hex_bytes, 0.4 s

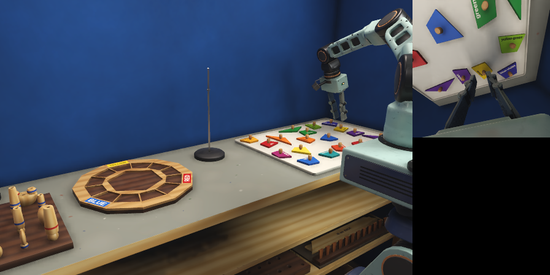R 569 367 1471, 30 94 15, -47 1 88, 29. Base. Camera 448, 0 30 95, 100 2 0

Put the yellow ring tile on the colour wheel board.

78785D8D58157F483ECA3800800800
